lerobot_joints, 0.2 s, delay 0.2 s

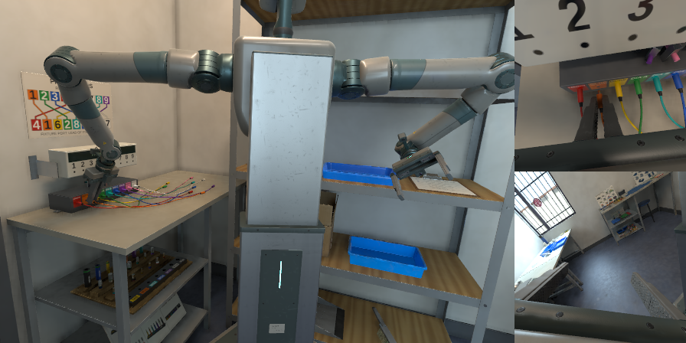R joints 70 111 -134 136 -84 94 -101, -118 -427 1048, -89 31 -33, 45 66 -60, 128. L joints 56 95 -113 105 -154 42 -58, 290 754 848, 19 44 -88, 92 -40 0, 10. Torso joints 850. Base. Camera -889 128 1235, 98 -7 -20, -6 -100 4
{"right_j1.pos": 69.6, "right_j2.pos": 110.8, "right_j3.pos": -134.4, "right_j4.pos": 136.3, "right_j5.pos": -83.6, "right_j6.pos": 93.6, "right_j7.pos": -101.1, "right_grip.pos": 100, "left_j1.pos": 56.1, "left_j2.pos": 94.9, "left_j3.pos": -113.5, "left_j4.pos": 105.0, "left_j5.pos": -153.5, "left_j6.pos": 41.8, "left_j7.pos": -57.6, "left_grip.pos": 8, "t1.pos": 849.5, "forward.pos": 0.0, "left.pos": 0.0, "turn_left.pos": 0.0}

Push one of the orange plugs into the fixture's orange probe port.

{"right_j1.pos": 69.6, "right_j2.pos": 110.8, "right_j3.pos": -134.3, "right_j4.pos": 136.5, "right_j5.pos": -83.5, "right_j6.pos": 93.6, "right_j7.pos": -100.9, "right_grip.pos": 100, "left_j1.pos": 55.9, "left_j2.pos": 94.2, "left_j3.pos": -111.8, "left_j4.pos": 100.2, "left_j5.pos": -148.5, "left_j6.pos": 38.7, "left_j7.pos": -63.2, "left_grip.pos": 0, "t1.pos": 849.5, "forward.pos": 0.0, "left.pos": 0.0, "turn_left.pos": 0.0}
